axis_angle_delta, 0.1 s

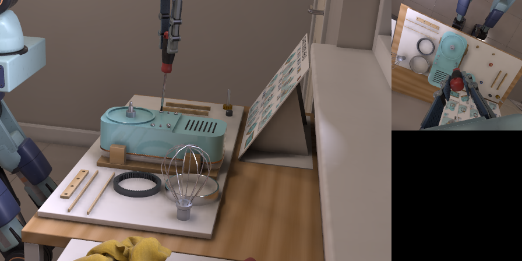R 473 -32 1022, -1 1 -100, -59 81 1, 31. Base. Camera 685 -1514 1366, -8 93 -35, 99 11 6

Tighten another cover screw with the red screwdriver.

position: 0.1 -0.2 -0.4; rotation: -0.04 0.00 -1.00 12.0; gripper: 2.2
